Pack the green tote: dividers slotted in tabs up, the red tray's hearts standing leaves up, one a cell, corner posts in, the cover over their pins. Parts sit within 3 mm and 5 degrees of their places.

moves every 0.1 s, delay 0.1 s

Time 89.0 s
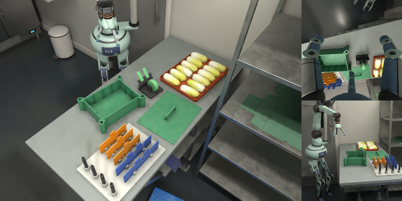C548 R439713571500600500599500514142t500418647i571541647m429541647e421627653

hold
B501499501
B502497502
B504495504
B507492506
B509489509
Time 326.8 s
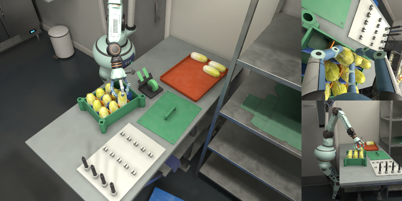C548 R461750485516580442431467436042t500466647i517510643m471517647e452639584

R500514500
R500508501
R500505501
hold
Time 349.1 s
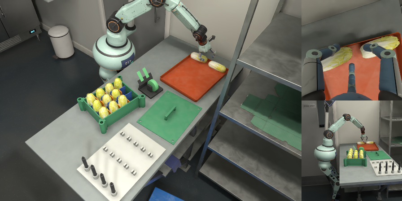C548 R605770604538590520509518402066t500459647i536520646m465520646e513662609

hold
R500504501500499500500
R500509503500498500500
R501514505500497500500
R501517506
R500516505500499500500
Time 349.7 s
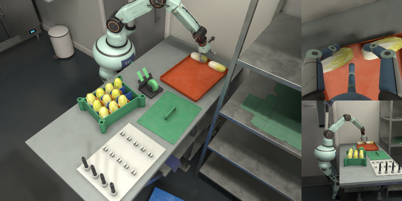C548 R605773605538590521511518402066t500459647i536520646m465520646e514664609

R499514504t500506500i495498500
R499508502t500512500i490495500
R499504500t500512500i490495500
R499502498t500501500i499499500m504498500
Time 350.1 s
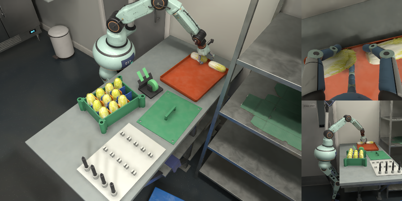C548 R605779607537590522513518402063t500462647i534519646m464521646e516667609

R499501498t500501499i499499499m507496499
R499501498
Rt500506498i497498499m506496499
Rt500505499
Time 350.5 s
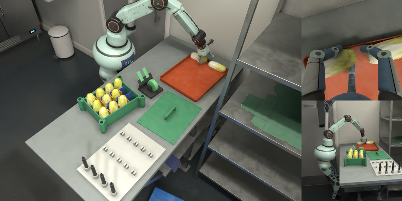C548 R605779607538590522513518402053t500466647i528516646m468519646e516667609

Rm503496499
hold
R500499499499499501500
R500495498497499504500
R500490497495499508500
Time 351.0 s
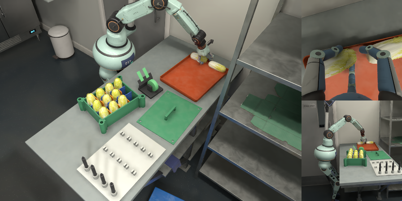C548 R605779606537590521513518402051t500466647i526515645m468519646e516667609

R500485497494499511500m503495499
R500484498493499513500
R501484500494499515500
R500484503495499517500
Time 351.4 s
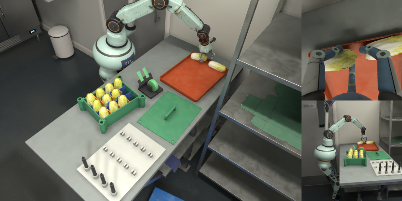C548 R604774605523596514512511401051t500467647i526515645m468519646e517668611

R498484504496498517500
R494485507498498516500
R487486509502498515500
R483487510505499514500
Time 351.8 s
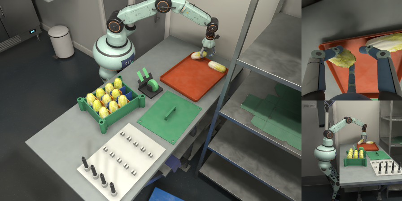C548 R602767607498600509512509401051t500467647i526515645m467519646e523675615

R484490509506500512500
R487494508506500509500
R493497504
R498499502501500502500
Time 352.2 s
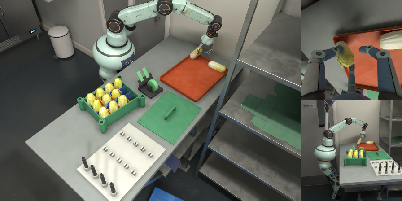C548 R595763611481597516511518402051t500467647i526515645m467519646e524679615

hold
hold
hold
hold
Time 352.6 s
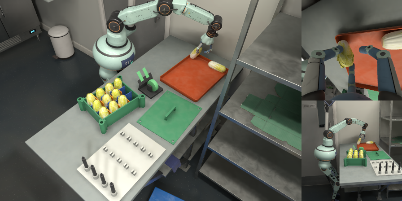C548 R595762611479596517511519402051t500467647i526515645m467519646e525679615

R499499501499500499500t500508498i496498499m507492498
R498497503496500498500t500510497i493496498m510491497
R496495507492500496500i493496498m510490497
R495493509490500494500t500510497m511489497
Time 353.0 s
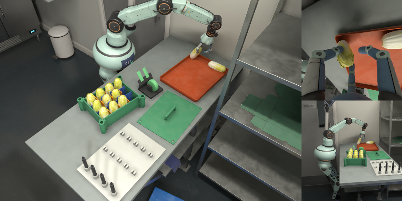C548 R595762611480597515511518402049t500468646i524514645m468519646e524677616

R494488508489500494500
R494482505491499495500t500509498
R491472499494499496500
R486465491497499498500
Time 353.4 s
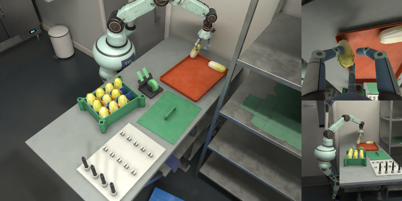C548 R592757615489599500512501401043t500469646i519510643m469519647e518665621

R478464483498498498500m509488496
R472467477499497498500
R467471474499497499500
R465476472499497499500
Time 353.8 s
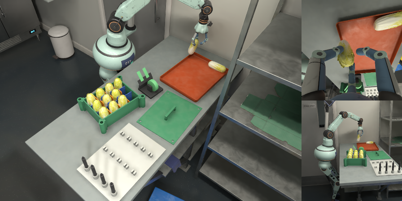C548 R584743608494600496515497401043t500468647i518510643m469519647e506652619

R463479470499497499500
R462481469499497499500t501509497m508487496
R462483469499497499500
R462484469499497499500
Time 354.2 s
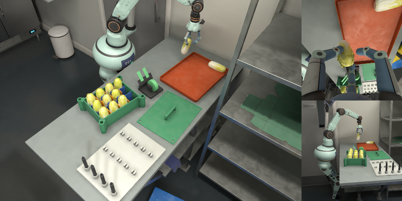C548 R568733595496600494519495402043t500468647i518510643m469519647e490640616

R462486469499498499500
R461487468499498499500
R459487467499497499500
R460488468498497499500
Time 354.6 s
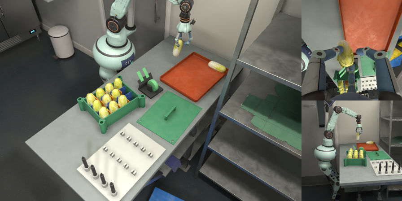C548 R551727581499600493523494403044t500468647i518510643m468518647e476633615

R460490468498497499500
R461491467499497499500
R460491467499497498500
R460491468
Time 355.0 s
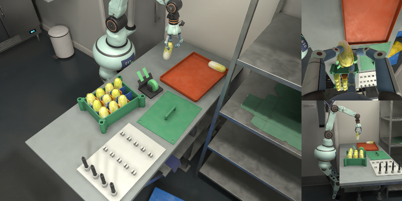C548 R534723567503600492527491404044t500468647i518510643m468518647e464629617

R460492468498498499500
R460493467498497499500
R460494467499497499500
R460494467499497499500
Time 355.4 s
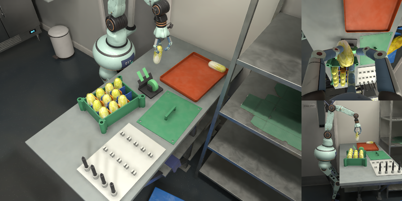C548 R517719553506599490531489406044t500468647i518510643m468518647e457627619

R460495467498497499500
R460496468498497499500
R460497467499498499500
R460498467499498499500
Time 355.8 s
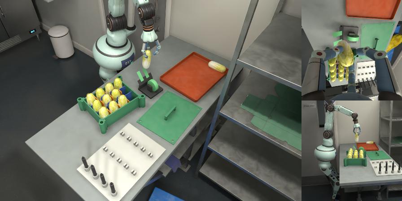C548 R499717539510599489535487407044t500468647i518510643m468518647e455627618

R460499467499497499500
R460500468498497499500
R461503469498497499500
R462506469498497499500
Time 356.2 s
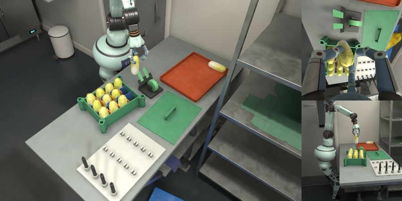C548 R482717525513599489538485409044t500468647i518510643m468518647e454628612

R467513473499498499500
R473519478499499499500
R483523486499499499500
R492523493
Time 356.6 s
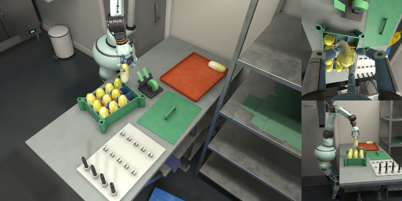C548 R468722513516598488541482410044t500468647i518510643m468518647e453631602

R497516498
R500509500
hold
hold
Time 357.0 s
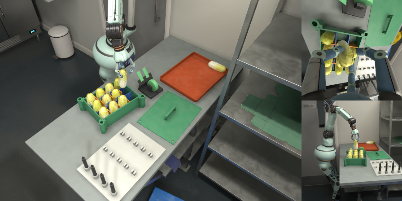C548 R465729511516598488541482411044t500468647i518510643m468518647e452632598

R500500500
hold
hold
hold
R500501501500500499500
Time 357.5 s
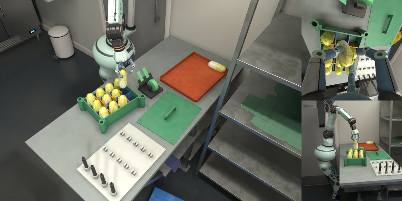C548 R466729511516598487541482411044t500468647i518510643m468518647e452632598

R500503501500500498500
R500507502500500497500
R500511502500500497500
R500519501500500498500
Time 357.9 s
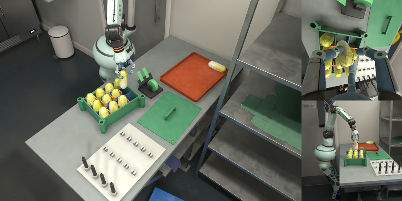C548 R466731511519597487541480411044t500468647i518510643m468518647e452632598

R500526500
R500531500
R500533500
R499534501
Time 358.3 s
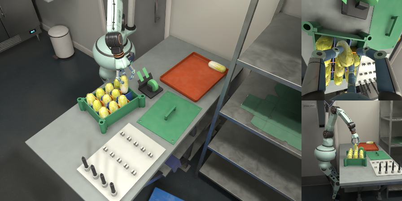C548 R466743512521597487540480411044t500468647i518510643m468518647e452634593

R499533500
R500526500
R501520500500500499500
R500512500
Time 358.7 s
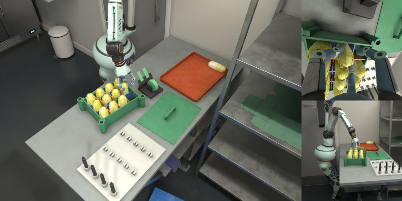C548 R466756512521597488540480411044t500468647i518510643m468518647e453638586

R500506500500500500500
hold
R500503501
hold
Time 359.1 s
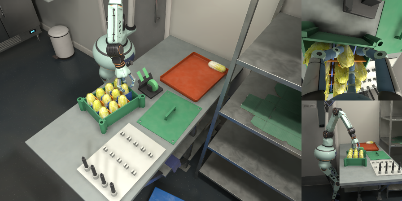C548 R466758512521597487540480411044t500469646i518510643m467519646e453639584

hold
Rt501506498m508492498
R501503500t500502500m502497500
Rt500499500i501501500m499500500
Rt500496500i503502500m497500500
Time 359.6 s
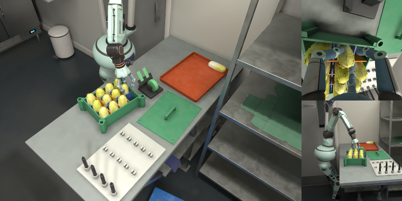C548 R466758512521597487540480411044t500470646i518510643m467521646e453639584

Rt500494500i505503500m496501500
Rt500491500i512507502m494502500
Ri512507503m494502500
Ri510506503m498501500
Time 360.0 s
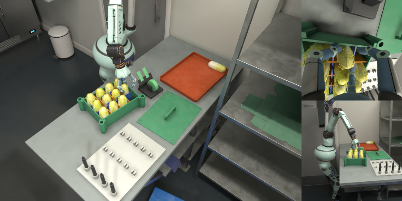C548 R466759512521597488540480411059t500462646i526515644m462522647e453640584

Rt500499501i506504502m503498500
R500500499m505497500
R501500498i502501500
Rm502499500
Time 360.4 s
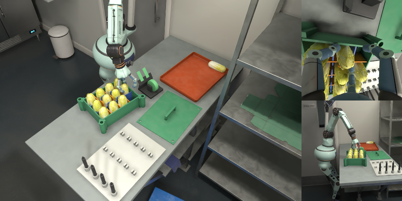C548 R466759512521597488540480411065t500460647i534520647m464521647e453640584

hold
hold
R500494500
R501488500
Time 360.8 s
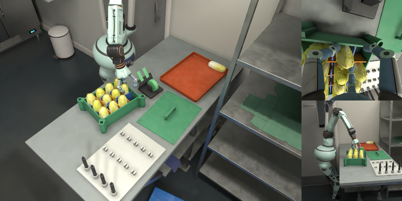C548 R466759511521597488540480411065t500460647i535520646m465520647e453640584

R504479502
R509473504501501499500t500499500i501501500m499500500
R520473507502502498500
R532477511502504498500
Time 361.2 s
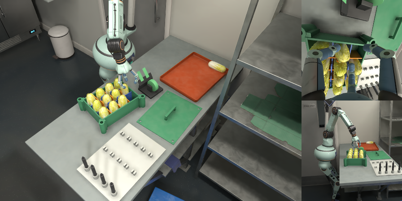C548 R469749512522597488539480410065t500459647i535520646m465520647e453637589

R541485514503504498500
R546491516503504497500
R548495517503505496500
R548496517503505496500
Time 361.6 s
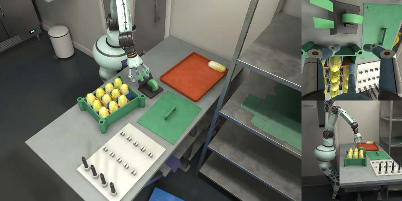C548 R487743519524596490533482407066t500459647i535521646m464520647e457634595

R549497517503504497500
R549499517503504497500
R549500518504505496500
R548500517504505496500
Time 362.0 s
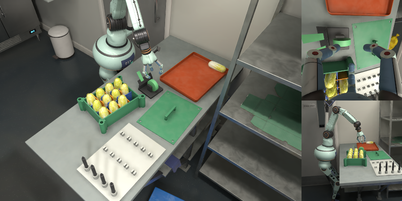C548 R508742526528596493525485404066t500459647i535521646m464520647e462634598

R549501517503505496500
R550502518503504496500
R549502518503504496500
R548502517503505496500
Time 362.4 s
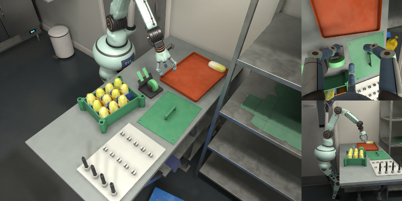C548 R530743534532595495518489402066t500459647i535521646m464520647e468636598

R548503518503505497500
R549503518503504497500
R549504517503504496500
R548504517503505496500
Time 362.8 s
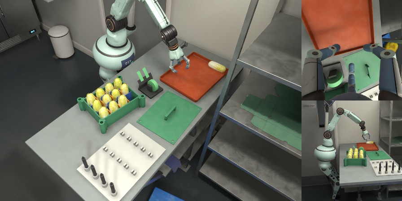C548 R548744541535594497511492401066t500459647i535521646m464520647e477639598

R548505518503505496500
R547505518503504496500
R547506518503504496500
R547506517503505496500
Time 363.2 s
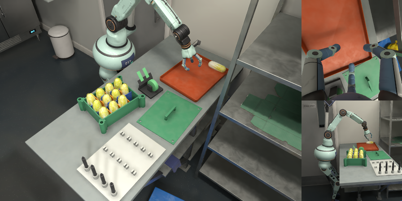C548 R572746550539592499503497400066t500459647i535521646m464520647e486645597

R548507517503505496500
R548508518503505497500
R547508518503504497500
R546509518503504496500
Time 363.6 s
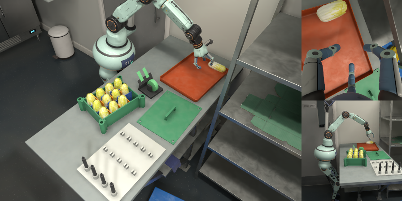C548 R593749558543590500495502400066t500459647i535521646m464520647e497652597

R546511518503505496500
R545512517502505496500
R545514518502504496500
R543516518503504496500
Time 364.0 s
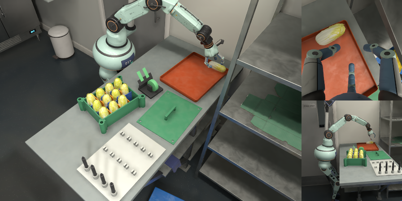C548 R613754566547588500489506401066t500459647i535521646m464520647e509663598

R540520517503505497500
R536524516503505497500
R526525514502503497500
R515523510501502497500
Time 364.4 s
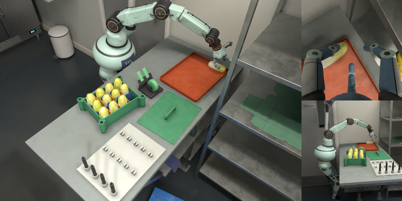C548 R630763573550586501482511402066t500459647i535521646m464520647e520679600

R507516506
R502509502
R500503500
hold
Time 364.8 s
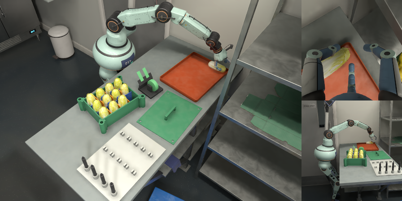C548 R632769575552585500481512402066t500459647i535521646m464520647e523684601

hold
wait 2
R500504501
R500509503500499500500
R500514504
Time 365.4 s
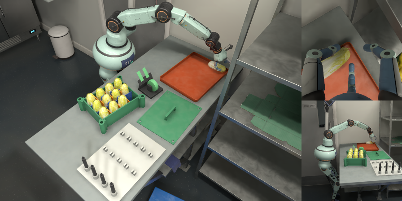C548 R632771575552585501482512402066t500459647i535521646m464520647e523684601

R500516505500499500500
R500516505
R500515504t500507500i495497500m505497500
R500509503t500513500i490494500m511494500
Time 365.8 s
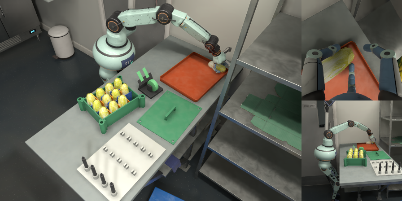C548 R632776577552585501483512402066t500459647i535521646m464520647e524687602

R500504501i490494500
Rt500501499i500499499m501500499
R500501500t500501498i501500499m502497498
Rm502495498
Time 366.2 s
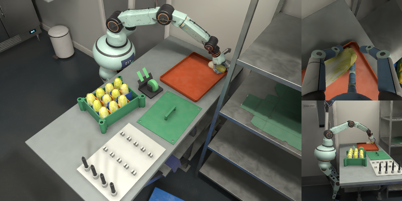C548 R632779578552585501483512402053t500466647i528516646m469520647e525688602

R500501501t500506499i496498500m506493499
Rm505494499
hold
hold
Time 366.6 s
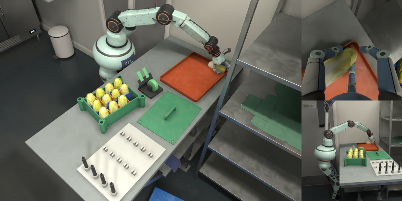C548 R632779578552585501483512402050t500466647i526515646m470519647e525688602

R500500500
R498497500499499502500
R497493501497499505500
R495489502496500507500
R494486502495500509500
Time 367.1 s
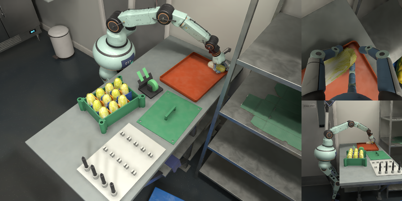C548 R631778578549587500483510402049t500466647i525514646m470519647e525688602

R493483504495500511500
R493481507495499514500m504493499
R492481512495498516500
R491482514496498517500
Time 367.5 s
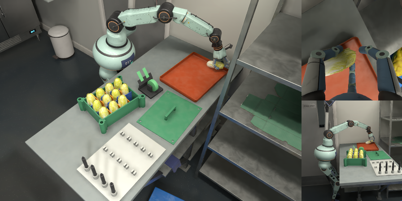C548 R629772579537593495483501401049t500466647i525514646m470519647e526688606

R489483516498499516500
R486485517501499514500
R482487517504499512500
R480489516506500510500
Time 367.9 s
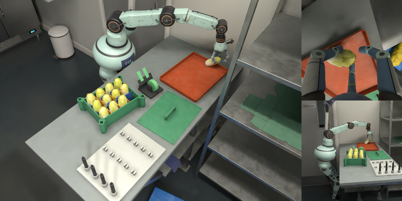C548 R623764586513599491487493401049t500467647i525514646m469518647e530696611

R482492513506500508500
R487496510505500506500
R493498505
hold
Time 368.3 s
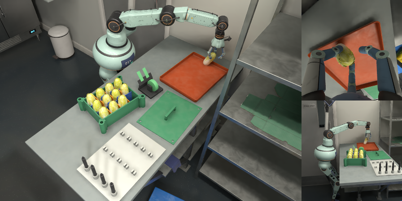C548 R615760592501600499487499401049t500467647i525514646m469518647e530695611

R499499501501500501500
hold
hold
R499500500499500499500t500507498i498499499m506492497
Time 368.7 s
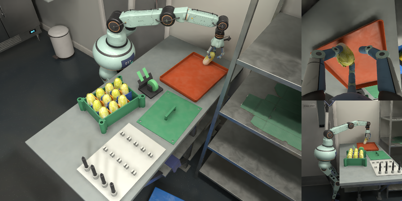C548 R615760593499600500487500401049t500467647i525514646m469518647e530696611

R498499501498500497500t500510498i494497498m511489496
R496497504497500496500t500511497i493496497m512489495
R493495505496500494500
R492490505495500494500m511488496
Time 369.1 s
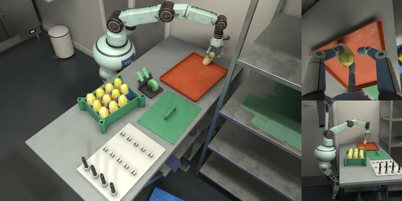C548 R614760593502600498487499401046t500467647i522513645m470518647e527687612

R491483503496500495500
R489473497497502497500
R484465491498504498500
R477464483498505499500
